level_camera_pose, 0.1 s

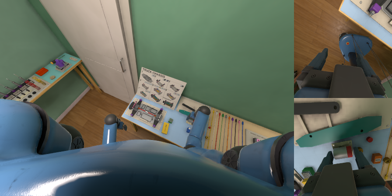R 405 873 264, 0 100 0, 90 0 -45, 68. L -224 823 185, 0 100 0, 99 0 -11, 94. Base. Camera 1727, 0 87 50, 100 0 0
R601718316500600500590500455068 L444706296500600500599500489094 B500500500

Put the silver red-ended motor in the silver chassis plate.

R601718316500600500590500455028
